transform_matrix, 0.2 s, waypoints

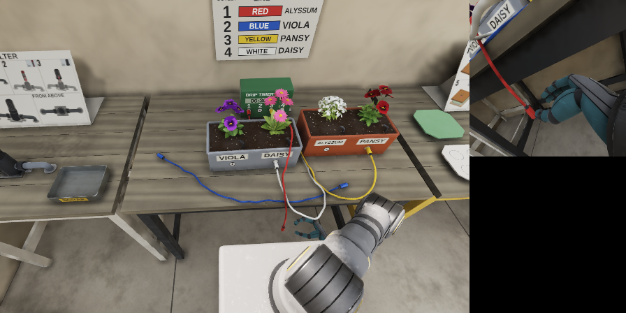R 293 -104 697, 16 96 -25, 98 -17 -4, 24, tips 12 21 104, 20 58 106, 6 58 105. Base. Head -3 53. Camera 13 154 1557, 60 -3 -80, -5 -100 0
matrix: 0.081 0.984 0.158 0.293 0.237 -0.173 0.956 -0.104 0.968 -0.040 -0.248 0.697; gripper: 0.024; thumb: 0.012 0.021 0.104; index: 0.020 0.058 0.106; middle: 0.006 0.058 0.105
base: 0.000 0.000 0.000
head: -0.050 0.932

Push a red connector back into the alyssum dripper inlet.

matrix: 0.089 0.984 0.156 0.296 0.237 -0.173 0.956 -0.088 0.967 -0.048 -0.248 0.692; gripper: 0.025; index: 0.020 0.058 0.105
